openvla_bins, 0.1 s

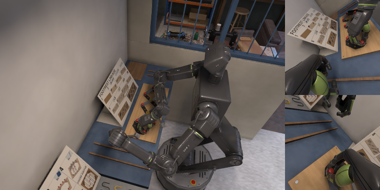R 13 237 1332, -5 70 71, -99 4 -10, 8, tips 15 35 124, 23 57 125, 5 58 124, -10 43 56, -22 42 51. L -132 269 1173, -4 70 71, 17 71 -69, 18, tips 17 -24 106, 17 -70 108, 6 -43 74, -10 -40 66, -21 -39 60. Base. Camera 1950, 4 -70 -71

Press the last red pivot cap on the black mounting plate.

128 128 128 128 128 128 0 128 128 128 128 128 128 128 128 128 128 128 128 128 128 128 128 128 128 128 128 128 47 128 128 128 128 128 128 128 128 128 128 128 128 128 128 128 128 128 128
